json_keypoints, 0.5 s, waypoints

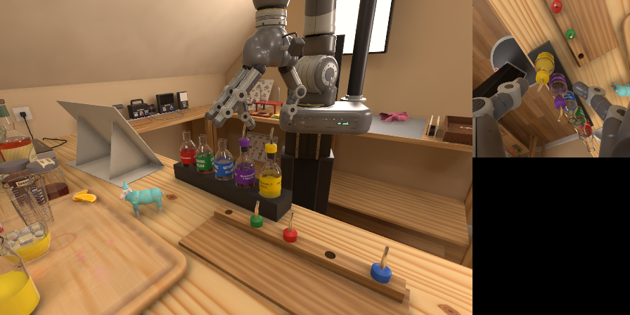R 432 -109 261, 0 0 -100, 55 -84 0, 65, tips 0 -45 175, 30 123 158, 0 43 178, -30 125 156. Base. Camera 947 -42 373, -89 -25 -37, -26 97 -3
{"arm": {"points": [432.7, -108.3, 380.7, 409.1, -73.4, 260.6, 455.5, -144.4, 260.8], "thumb": [0.0, -45.3, 175.3], "index": [30.3, 123.4, 158.2], "middle": [0.0, 42.9, 177.7], "ring": [-30.3, 125.3, 156.4]}, "base": [0.0, 0.0, 0.000]}

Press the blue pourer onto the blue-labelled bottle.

{"arm": {"points": [501.1, -17.5, 330.7, 468.0, 8.8, 210.6, 534.3, -44.8, 210.8], "thumb": [0.0, -44.9, 175.3], "index": [30.3, 124.4, 157.7], "middle": [0.0, 43.3, 177.8], "ring": [-30.3, 124.7, 157.3]}}
